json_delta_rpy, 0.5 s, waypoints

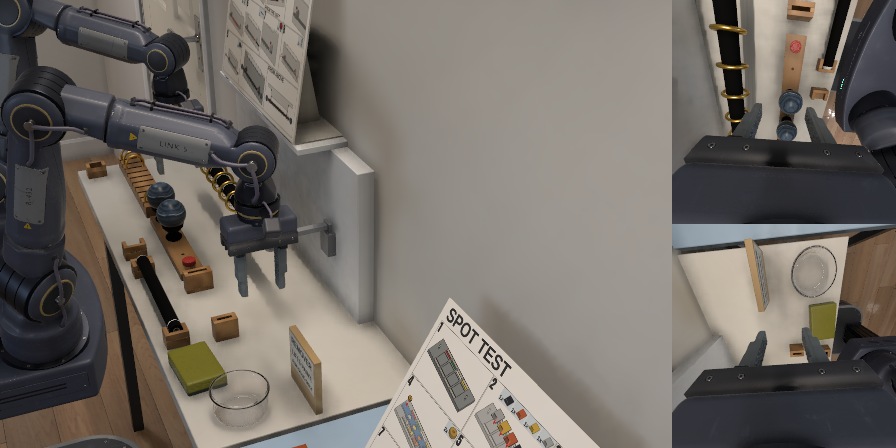R 391 -407 180, -1 0 -100, -100 -1 1, 50. L 376 57 197, 0 0 -100, -100 -1 0, 62. Base. Camera 32 -1609 954, 33 82 -47, 92 -38 -2

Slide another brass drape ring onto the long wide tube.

{"right": {"position": {"x": 0.4, "y": 0.2, "z": 0.1}, "rotation": {"roll": -0.1, "pitch": 0.0, "yaw": 0.0}}, "left": {"position": {"x": -12.5, "y": 180.4, "z": -20.8}, "rotation": {"roll": 0.3, "pitch": 0.4, "yaw": 0.0}}}
